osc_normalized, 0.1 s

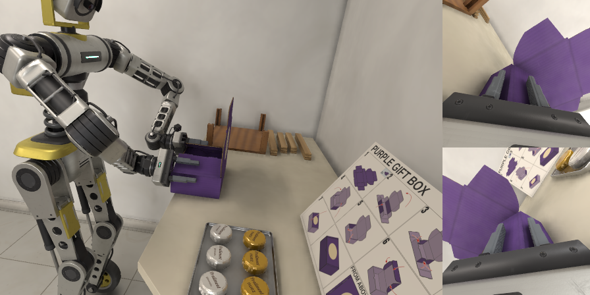R 485 -104 923, 100 0 1, 0 -69 -73, 46. L 485 123 924, 100 0 1, -1 -69 73, 44. Base. Camera 617 -885 1311, -7 93 -35, 99 11 10

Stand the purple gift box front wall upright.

[0.000, 0.000, 0.000, -0.007, 0.003, 0.007, 0.17, 0.002, -0.001, -0.001, 0.002, 0.001, -0.005, 0.21, 0.000, 0.000, 0.000]
